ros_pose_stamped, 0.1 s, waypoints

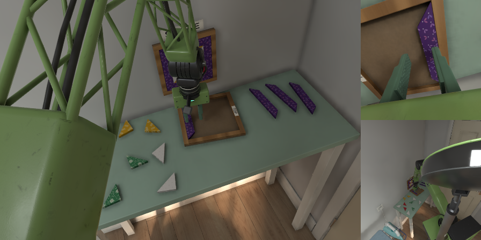R 869 37 34, 0 0 -100, -40 92 0, 38. Base. Camera 244 -181 759, 62 27 -74, 27 -96 -12
pose: {position: {x: 0.8690, y: 0.0369, z: 0.0344}, orientation: {x: -0.202, y: 0.979, z: 0.001, w: 0.002}}
gripper: {position: 0.0381}
base: {forward: 0.0000, left: 0.0000, turn_left: 0.000}

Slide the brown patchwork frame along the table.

pose: {position: {x: 0.8597, y: 0.0126, z: 0.0389}, orientation: {x: -0.202, y: 0.979, z: -0.002, w: -0.001}}
gripper: {position: 0.0639}
base: {forward: -0.0002, left: 0.0000, turn_left: 0.000}
